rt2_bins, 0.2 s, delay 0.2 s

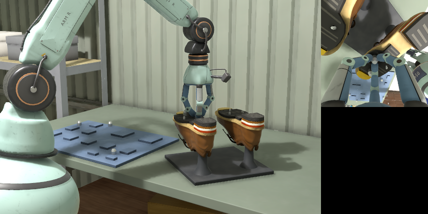R 405 -231 950, 0 0 -100, -93 38 0, 13, tips 0 -14 146, 13 8 146, -12 8 146. Base. Camera -780 -982 1295, 78 59 -23, 60 -80 -1

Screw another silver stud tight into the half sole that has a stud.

0 128 128 129 128 128 161 229 128 122 130 136 132 131 120 133 131 128 128 128
